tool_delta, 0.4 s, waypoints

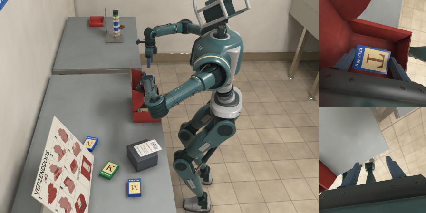R -16 1071 1839, 2 100 1, 18 -1 98, 65. L -31 1126 1539, -5 87 49, 100 1 8, 85. Base. Camera 1985, 3 61 79, 100 -4 0

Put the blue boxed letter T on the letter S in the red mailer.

R500500500 L492500519501500499515 B500500500
